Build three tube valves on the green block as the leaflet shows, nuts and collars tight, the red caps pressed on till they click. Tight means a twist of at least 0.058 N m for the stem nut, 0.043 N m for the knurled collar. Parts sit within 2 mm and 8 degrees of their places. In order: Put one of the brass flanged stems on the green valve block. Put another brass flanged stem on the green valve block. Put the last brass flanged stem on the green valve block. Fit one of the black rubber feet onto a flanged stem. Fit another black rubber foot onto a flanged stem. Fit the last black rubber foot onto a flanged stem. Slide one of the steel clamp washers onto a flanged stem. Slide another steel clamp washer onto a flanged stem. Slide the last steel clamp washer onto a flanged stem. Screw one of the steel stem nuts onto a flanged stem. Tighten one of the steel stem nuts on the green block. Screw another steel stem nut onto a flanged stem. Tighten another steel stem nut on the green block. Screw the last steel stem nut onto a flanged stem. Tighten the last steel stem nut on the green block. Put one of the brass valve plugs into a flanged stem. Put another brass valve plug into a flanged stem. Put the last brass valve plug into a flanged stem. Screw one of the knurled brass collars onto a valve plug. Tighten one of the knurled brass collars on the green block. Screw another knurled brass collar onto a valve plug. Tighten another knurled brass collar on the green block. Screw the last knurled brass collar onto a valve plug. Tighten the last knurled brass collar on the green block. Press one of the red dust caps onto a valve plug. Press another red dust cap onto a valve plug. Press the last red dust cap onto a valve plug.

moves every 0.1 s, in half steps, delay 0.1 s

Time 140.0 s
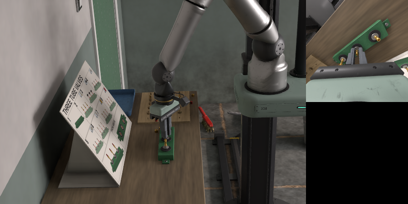C525 R496714640499600501440500420011e544581658

hold
R500502500500548500500
R500502500500596500500
R500502500500612500500
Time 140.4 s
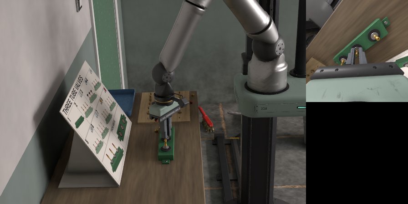C525 R496714640500600500429500429011e545581657

R500502500500614500500e522512456
R500502500502614499500
R500502500502614499500
R500502500500614500500
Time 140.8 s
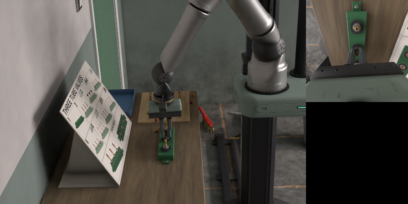C525 R496714640500600501400500508011e549583648

R500502500500614500500
R500502500502614499500
R500502500502614499500e522522456
R500502500500614500500
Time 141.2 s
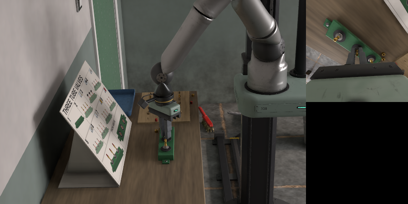C525 R496714640501600500442500582011e553586640

R500502500500614500500
R500502500500612500500
R500502500501614502500e523530457
R500502500500614500500
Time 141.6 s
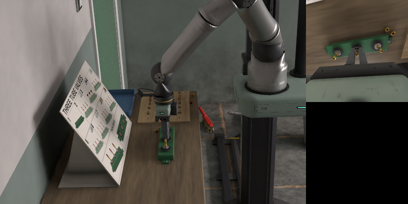C525 R496714640501600499525500597011e558591632

R500502500500612500500
R500502500500612500500
R500504500500614500500e521536461
R500504500500614500500
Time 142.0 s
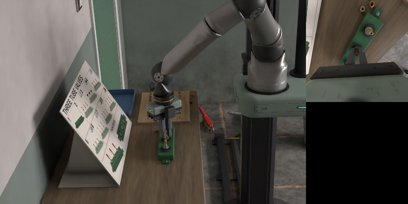C525 R496714640500600499590500543011e562597624

R500504500500612500500
R500504500500612500500
R500504500502614499500e519540467
R500504500503614501500
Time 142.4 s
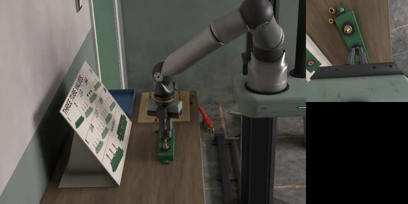C525 R496714640500600499591500458011e566604617

R500504500501604502500
R498504501500564500500
R498504501500522500500
hold
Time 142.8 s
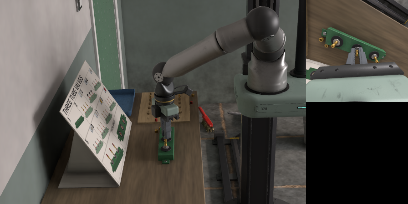C525 R496714640499600500541500409011e569610612

hold
R500500500500500500500
hold
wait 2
R500500500500498500510
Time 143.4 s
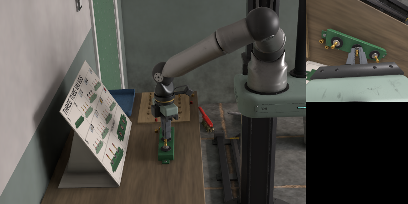C525 R496714640499600499539500408011e570610612

R500500500500500500508
hold
hold
R500500500500480500500
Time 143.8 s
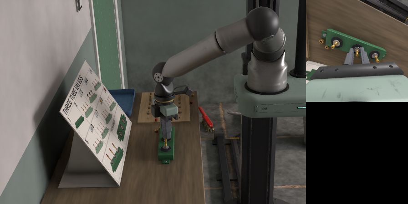C525 R496714640499600499539500408019e570610612

R498500501500434500500
R498500501500400500500e487474520
R500500500500390500500
R500500500500388500500
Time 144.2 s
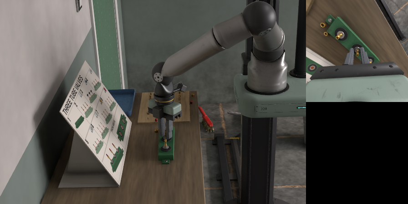C525 R496714640500600499581500442019e568607615

R500500500500386500500
R500500500500388500500e484472527
R500500500500388500500
R500500500500386500500
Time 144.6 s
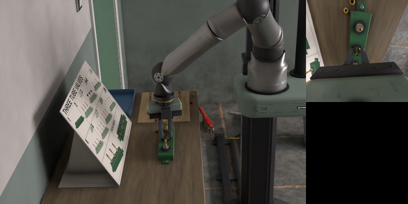C525 R496714640500600499597500525019e564599622

R500500500500388500500
R500500500500388500500
R499500498500386500500e482476532
R500498500500388500500
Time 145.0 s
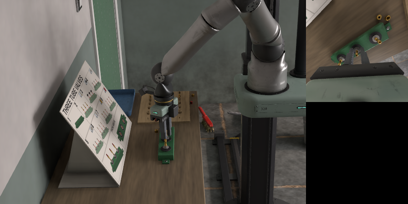C525 R496714640501600500543500590019e559593630

R502500499500388500500
R500500500500388500500
R500500500500388500500
R500500500500388500500
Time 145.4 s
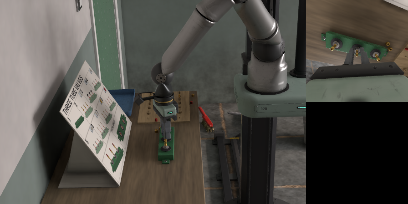C525 R496714640501600500459500591019e555588638

R500500500500388500500e483486534
R500500500500388500500
R500498500500386500500
R498500501500388500500
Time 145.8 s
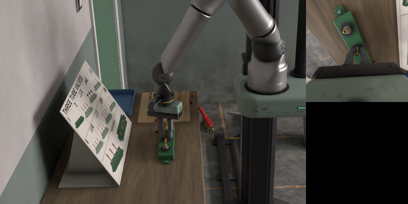C525 R496714640500600500404500526019e550584646

R500500500500388500500
R500500500500388500500
R501500502500388500500e482494532
R500500500500406500481
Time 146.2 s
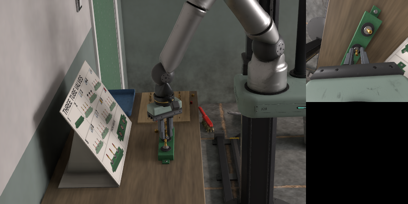C525 R495714640500600501418500443019e546582655

R500500500499450498500
R500500500
hold
hold
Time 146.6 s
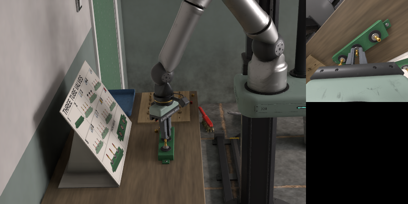C525 R496714640500600500441500419011e543581659

hold
R500500500500548500500
R500500500500598500500
R500500500501612502500
R500500500501612502500e525508456
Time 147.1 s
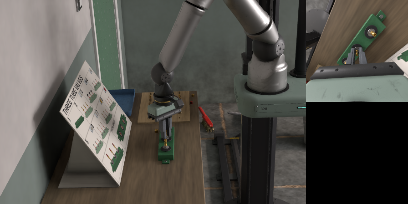C525 R496714640500600500415500447011e545582656

R500500500500612500500
R500500500500612500500
R500500500500612500500
R500500500500612500500
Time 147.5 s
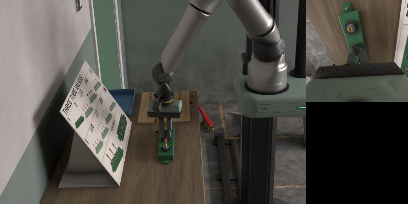C525 R496714640500600500405500530011e550584647

R500502500500612500500e522518456
R500500500500612500500
R500500500500612500500
R498500501500612500500
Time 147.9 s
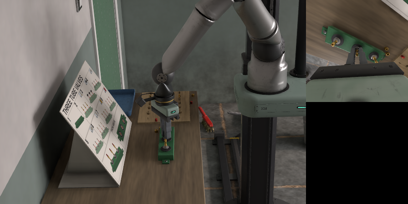C525 R496714640500600500462500592011e555587638

R500502500500612500500
R500502500500612500500e525530456
R498500501500612500500
R500500500500612500500
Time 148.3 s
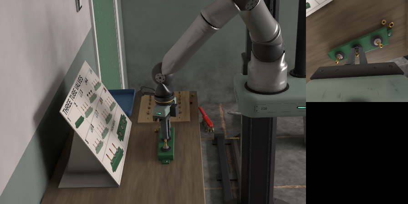C525 R496714640500600500546500589011e560593629

R500500500500612500500
R500502500500612500500
R500502500500614500500e520538464
R500500500500614500500
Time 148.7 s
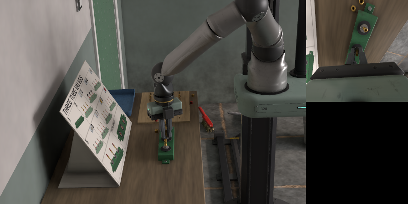C525 R496714640500600500598500522011e564599622

R500500500502612499500
R500502500502612499500
R500502500501612502500e515536472
R500500500501604502500
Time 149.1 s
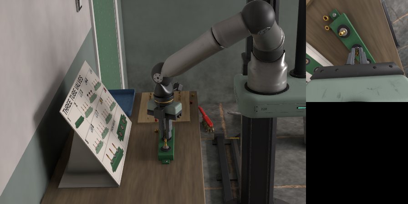C525 R496715640500600500579500439011e567607615

R500500500500564500500
R500500500500522500500
hold
hold
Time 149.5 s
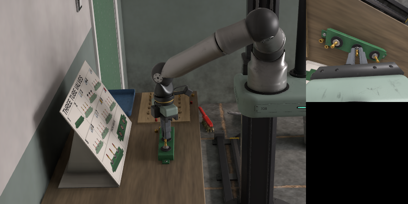C525 R496714640500600500540500408011e569611612

R500500500500500500510
R500500500500500500508
hold
hold
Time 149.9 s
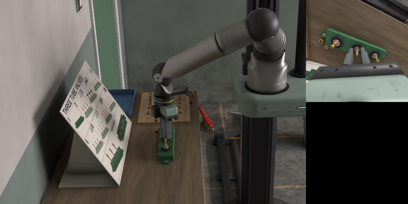C525 R496714640500600500540500408021e569611612

R500500500500492500500
R500500500500452500500e495490508
R500500500500408500500
R500498500500390500500
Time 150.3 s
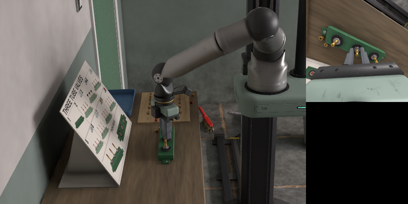C525 R496715640500600500554500416019e569610613

R501498502500388500500e485468526
R501500502500388500500
R500500500500386500500
R498500501500386500500
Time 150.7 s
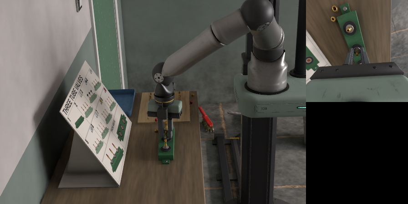C525 R496714640499600500599500486019e566602618

R500500500502388499500e483472529
R500500500502388499500
R500500500500388500500
R500498500499388498500e480472536
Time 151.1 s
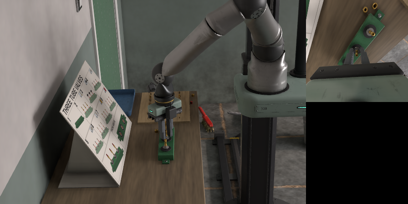C525 R496715640500600501574500567019e562595626

R500498500500388500500
R499500498500388500500
R500500500500386500500
R500500500500386500500e480482536
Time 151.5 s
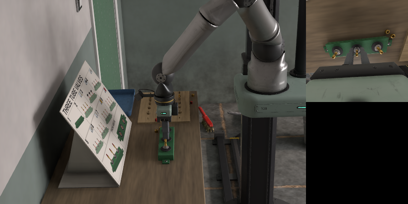C525 R496714640500600500497500600019e557589634

R500500500500388500500
R500500500500388500500
R500500500500388500500
R500500500500388500500
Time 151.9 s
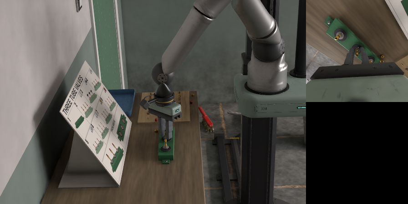C525 R495714640500600500421500561019e552585643

R500500500500388500500
R500498500500388500500
R500498500500388500500e484494531
R500500500500388500500
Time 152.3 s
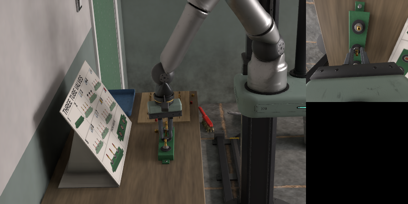C525 R496714640500600500402500479019e547582652

R500500500500396500481
R498500501500436500500
hold
R502500499500498500500
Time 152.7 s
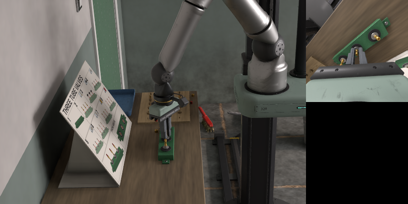C525 R495714640500600500440500420011e544581658

hold
hold
R500502500500550500500
R500502500500598500500
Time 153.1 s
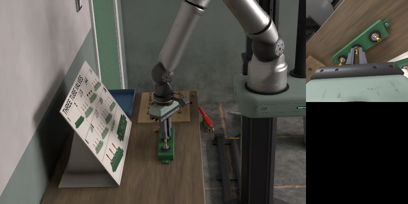C525 R495714640500600500441500419011e544581658

R502502499500612500500
R500502500500612500500e521510458
R500502500500612500500
R500502500500612500500
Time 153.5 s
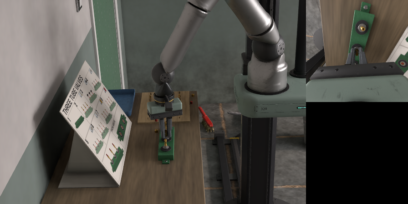C525 R496714640500600500401500487011e548583651

R500502500500614500500
R500502500500614500500
R500502500500612500500e522520453
R498502501500612500500
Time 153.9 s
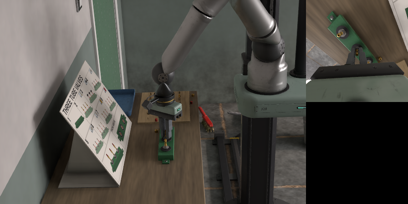C525 R496714640500600500426500568011e552585643

R498502501500612500500
R498502501500612500500
R500502500500614500500
R500502500500614500500
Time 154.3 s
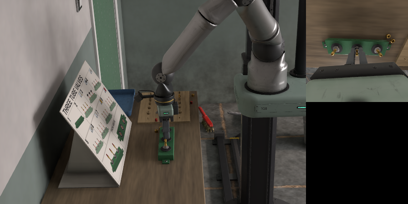C525 R496714640500600500504500600011e557590634

R498502501502612499500e523534457
R498502501502612499500
R498502501501612502500
R498502501501612502500
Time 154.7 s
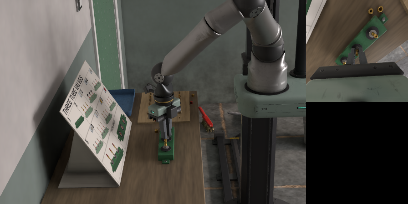C525 R496714640501600500579500561011e562596625

R498502501500612500500e517536463
R498502501500614500500
R500502500501614502500
R501502502501612502500
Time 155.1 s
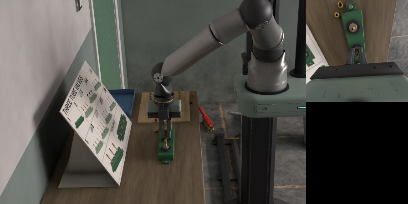C525 R496714640500600499598500478011e566604618

R501502502500612500500e514538473
R500502500499604498500
R500502500502564499500
R501502502502522499500
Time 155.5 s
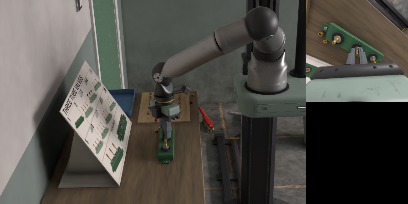C525 R495714640500600499548500413011e569611612

hold
hold
R500502500500500500510
R500502500500500500508
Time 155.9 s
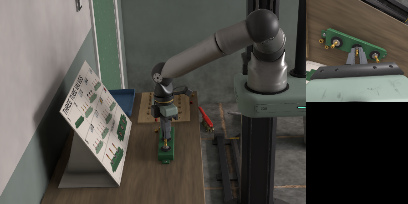C525 R495714640500600500540500408011e569612612

hold
hold
R500500500500490500500
R500500500500450500500
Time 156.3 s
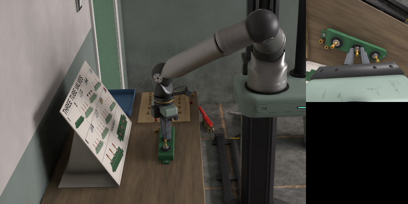C525 R495715640500600500539500408019e569612612

R500498500500410500500e492476517
R500498500500392500500
R500500500500388500500
R500500500500386500500e485468526
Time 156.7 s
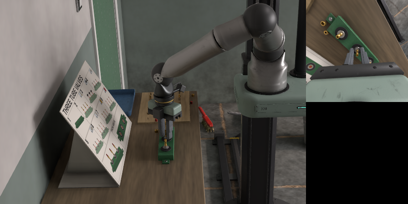C525 R496715640500600500584500445019e567607615

R500498500500386500500
R500500500500388500500
R500500500500388500500
R500500500500388500500e484472531
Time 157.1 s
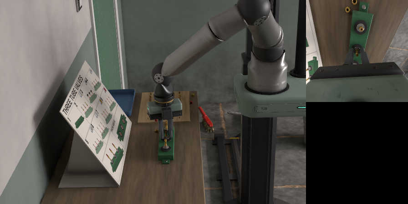C525 R495715640500600500596500529019e564599622

R500498500500388500500
R500500500500388500500
R500500500500386500500
R500500500500386500500
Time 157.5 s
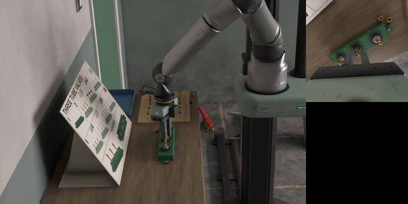C525 R496715640500600500539500592019e559593630

R500500500500388500500e481480533
R500500500502388499500
R500500500502388499500
R498498501500388500500
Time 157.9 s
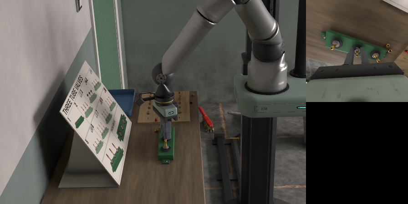C525 R496715640500600500454500589019e555588638

R500498500500388500500
R502500499500388500500
R500500500500388500500
R501500502500388500500e481492533
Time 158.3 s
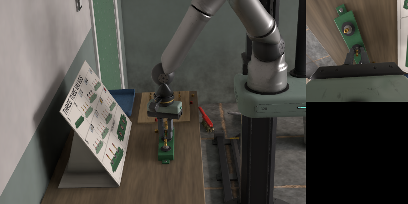C525 R496715640500600500403500522019e550584647

R500500500500388500500
R500500500500388500500
R500500500500396500481
R500500500500436500500
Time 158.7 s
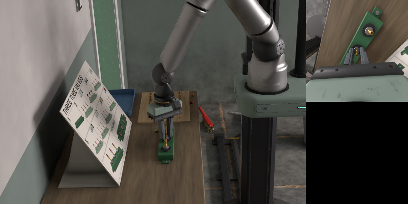C525 R496715640500600500420500440019e545582655

R500500500500478500500
hold
hold
hold
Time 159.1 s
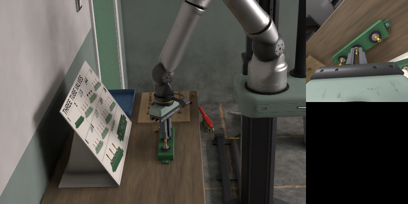C525 R496715640500600500441500419011e544581658

R500500500500548500504
R500500500500594500500e518506465
R500500500500608500500
R499500498500608500500
